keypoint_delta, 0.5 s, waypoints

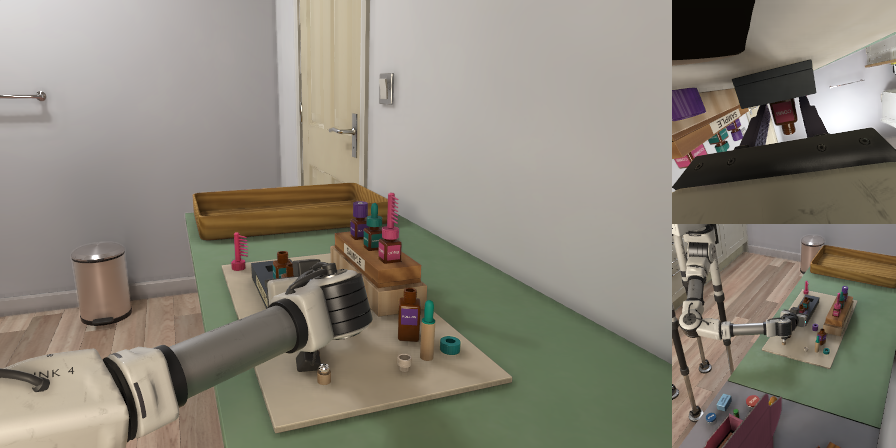R -66 299 715, -30 29 91, -95 0 -32, 41. Base. Camera 355, 0 27 96, 100 0 0

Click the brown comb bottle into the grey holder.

R492455524515586456515585456
